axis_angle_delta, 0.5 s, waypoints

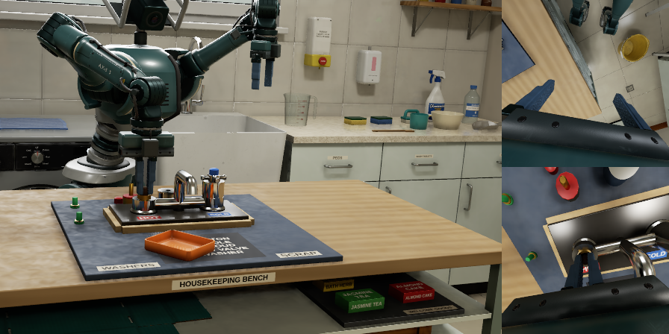R 349 -599 86, 0 0 -100, 77 64 0, 11. L 417 -9 277, 0 0 -100, 0 100 0, 110. Base. Camera 1015 -1974 458, -29 93 -20, 95 31 6

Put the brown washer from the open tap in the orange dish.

right position: 0.6 -0.6 3.2; rotation: -0.45 -0.27 0.85 4.6; gripper: 0.0
base: 0.0 0.0 0.0
